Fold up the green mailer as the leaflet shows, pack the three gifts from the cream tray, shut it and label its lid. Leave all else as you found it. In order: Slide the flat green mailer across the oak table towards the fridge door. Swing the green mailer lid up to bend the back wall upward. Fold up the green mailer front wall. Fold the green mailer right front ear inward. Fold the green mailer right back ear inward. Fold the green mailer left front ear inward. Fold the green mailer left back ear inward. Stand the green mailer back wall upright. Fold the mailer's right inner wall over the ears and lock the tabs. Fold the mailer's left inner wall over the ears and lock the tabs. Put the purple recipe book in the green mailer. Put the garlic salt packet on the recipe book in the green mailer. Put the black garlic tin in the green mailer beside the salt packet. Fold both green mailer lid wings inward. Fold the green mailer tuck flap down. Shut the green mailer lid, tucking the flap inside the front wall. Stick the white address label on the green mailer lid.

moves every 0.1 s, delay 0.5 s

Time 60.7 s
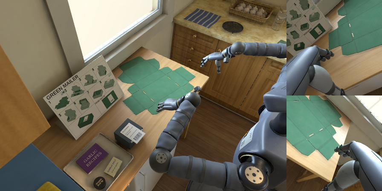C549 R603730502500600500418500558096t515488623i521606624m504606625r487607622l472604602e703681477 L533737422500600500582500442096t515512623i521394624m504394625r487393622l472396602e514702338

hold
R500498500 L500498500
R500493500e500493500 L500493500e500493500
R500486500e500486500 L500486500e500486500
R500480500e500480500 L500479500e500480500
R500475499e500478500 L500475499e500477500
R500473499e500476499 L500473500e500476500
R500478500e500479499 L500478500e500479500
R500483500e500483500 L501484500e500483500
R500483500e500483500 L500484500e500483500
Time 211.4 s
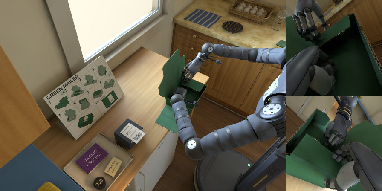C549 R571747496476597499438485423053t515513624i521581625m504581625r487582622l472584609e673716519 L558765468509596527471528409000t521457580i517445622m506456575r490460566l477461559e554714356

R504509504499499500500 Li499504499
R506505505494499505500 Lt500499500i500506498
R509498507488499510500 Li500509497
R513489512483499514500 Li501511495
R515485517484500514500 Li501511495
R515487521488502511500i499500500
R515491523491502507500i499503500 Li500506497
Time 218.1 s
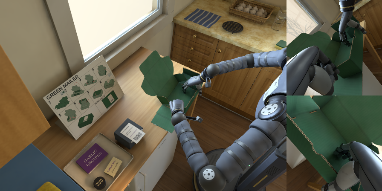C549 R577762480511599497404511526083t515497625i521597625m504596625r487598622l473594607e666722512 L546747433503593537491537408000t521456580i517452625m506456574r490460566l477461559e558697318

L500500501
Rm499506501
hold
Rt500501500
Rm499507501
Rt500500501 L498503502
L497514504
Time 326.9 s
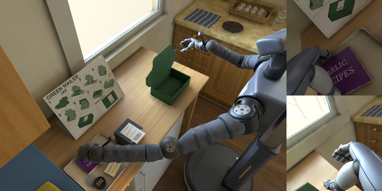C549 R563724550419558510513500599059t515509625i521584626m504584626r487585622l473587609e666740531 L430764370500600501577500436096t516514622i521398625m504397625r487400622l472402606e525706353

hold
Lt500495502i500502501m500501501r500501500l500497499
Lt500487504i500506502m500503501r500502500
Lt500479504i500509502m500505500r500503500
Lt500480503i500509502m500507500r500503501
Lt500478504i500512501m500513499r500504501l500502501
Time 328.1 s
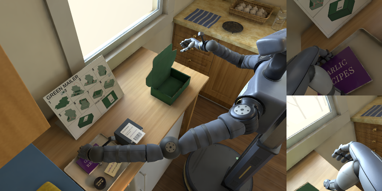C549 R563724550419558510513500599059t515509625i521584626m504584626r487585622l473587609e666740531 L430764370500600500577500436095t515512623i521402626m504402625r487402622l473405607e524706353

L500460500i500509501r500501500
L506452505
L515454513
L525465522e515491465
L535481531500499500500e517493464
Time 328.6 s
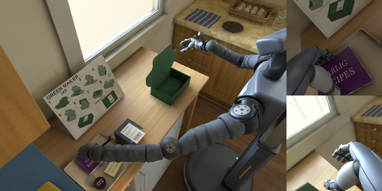C549 R563724550419558510513500599059t515509625i521584626m504584626r487585622l473587609e666740531 L430761370501600500577499436094t516513623i521403626m504403625r487403622l473408608e525704351

L543493538e519495467
L548498542t498477504r501502500
L550498544
L550498544
L549499544
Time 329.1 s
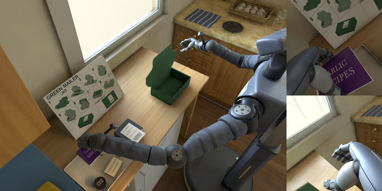C549 R563724550419558510513500599059t515509625i521584626m504584626r487585622l473587609e666740531 L437740376500600500577500437094t516512623i521403626m504403625r487402622l473408608e531699335

L549499543
L549499544
L549499543501499499500
L548498543e491505513
L548498543e488506519
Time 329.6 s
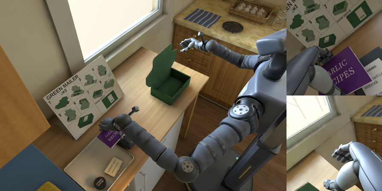C549 R563724550419558510513500599059t515509625i521584626m504584626r487585622l473587609e666740531 L462739398500600499578500437094t515513623i521403626m504403625r488403622l473408608e537697326

L547498544500500500500
L545499544
L542500545
L540500546t500478504r500502500
L538500547e484512551
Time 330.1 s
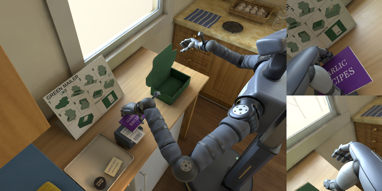C549 R563724550419558510513500599059t515509625i521584626m504584626r487585622l473587609e666740531 L488739421500600500578500438094t515513623i521403626m504403625r488402622l473408608e534699331

L535500547e487510554
L533500547500499500500e491510558
L532501548e495508559
L532501548e499506559
L532501548e503505558
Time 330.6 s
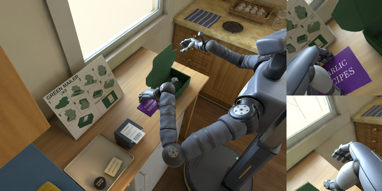C549 R563724550419558510513500599059t515509625i521584626m504584626r487585622l473587609e666740531 L511739445500600500579500438094t515513623i521403626m504403625r488403622l473408608e525707353

L532501548e507504557
L531502547e511502555
L528507542
L520520530
L512532517t499479504i500510501r500503500
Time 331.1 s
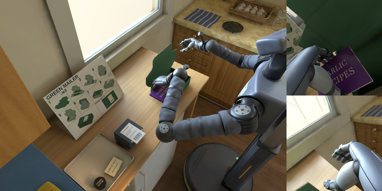C549 R563724550419558510513500599059t515509625i521584626m504584626r487585622l473587609e666740531 L529739471500600500579500439094t515513623i521403626m504403625r488403622l473408608e523711384

L504538506
L500536500
L500529499e503512494
L500523500e502508496
L500518500e502507497
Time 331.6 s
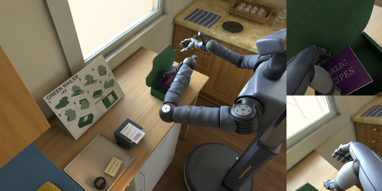C549 R563724550419558510513500599059t515509625i521584626m504584626r487585622l473587609e666740531 L543745492500600499579500439094t515513623i521403626m504403625r488403622l473408608e529716405

L500513499e502505498
L500506499
hold
hold
hold
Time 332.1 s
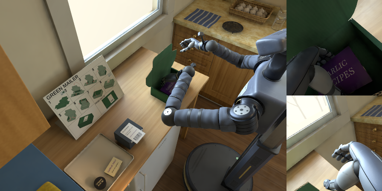C549 R563724550419558510513500599059t515509625i521584626m504584626r487585622l473587609e666740531 L543762493500600500579500439094t515513623i521404626m504404625r487403622l473408608e531722403

Lt499487503i500505501m500506500r500502500
Lt500498501i500501500m500501500r500501500
Lt500501499i500499500m500499500r500499500l500499500
Lt500502499i500497500m500497500r500497500l500497499
Lt500502498i500497500m500496500r500495500l500496498
L500501500500499500500t500504498i500496500m500495500r500495500
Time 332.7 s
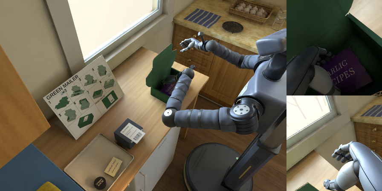C549 R563724550419558510513500599059t515509625i521584626m504584626r487585622l473587609e666740531 L543764493500600500579500439095t515514622i521403626m504404625r487403621l473408608e531723402

Lt500502498r500497500l500497499
Lm500496500
Lt500503498i500495498m500492500r500494500l498488494
Lt500497502m500493500
Lt500499501
Lt500500501
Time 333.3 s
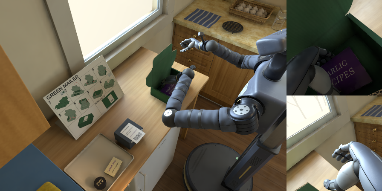C549 R563724550419558510513500599059t515509625i521584626m504584626r487585622l473587609e666740531 L543764493500600500580500439096t515517620i521398625m504400625r487398622l473407608e532723402

Lt500499500
Lt500493503i500501500l500498499
L500495500t500487504i500504501m500502500
L500483500t501498501i500500501m500500501
L499469500t502502500
